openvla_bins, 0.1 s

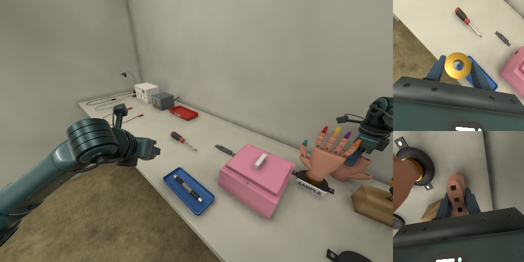R 573 109 544, 0 85 52, 78 -33 54, 28. L -151 60 451, 11 21 97, 99 7 -13, 54. Base. Camera 475, 0 -85 -53

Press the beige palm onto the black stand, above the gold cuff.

128 124 125 128 128 128 0 128 128 128 128 128 128 102 128 128 128
